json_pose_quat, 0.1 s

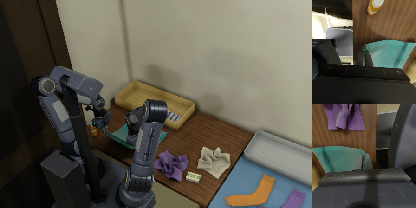R 296 -7 108, 5 0 -100, -100 0 -5, 8. L 296 233 113, 5 0 -100, 100 0 5, 5. Base. Camera -607 -828 1376, 62 47 -63, 57 -82 -5
{"right": {"position": [0.296, -0.007, 0.108], "rotation": [0.019, -0.706, 0.708, -0.017], "gripper": 0.008}, "left": {"position": [0.296, 0.233, 0.113], "rotation": [0.017, 0.708, 0.706, 0.018], "gripper": 0.005}, "base": [0.000, 0.000, 0.000]}

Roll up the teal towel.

{"right": {"position": [0.293, -0.008, 0.156], "rotation": [0.012, -0.706, 0.708, -0.010], "gripper": 0.007}, "left": {"position": [0.293, 0.234, 0.162], "rotation": [0.010, 0.708, 0.706, 0.011], "gripper": 0.000}}
